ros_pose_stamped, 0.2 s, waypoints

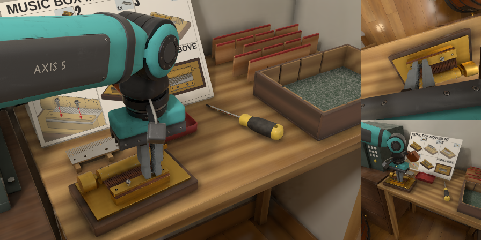R 679 97 69, 0 0 -100, -91 42 0, 8. Camera 306 -272 524, 64 52 -56, 62 -78 -2
pose: {position: {x: 0.6792, y: 0.0973, z: 0.0689}, orientation: {x: 0.538, y: -0.843, z: -0.001, w: 0.001}}
gripper: {position: 0.0080}

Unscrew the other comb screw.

pose: {position: {x: 0.6795, y: 0.0976, z: 0.0691}, orientation: {x: 0.775, y: -0.632, z: -0.003, w: -0.001}}
gripper: {position: 0.0000}
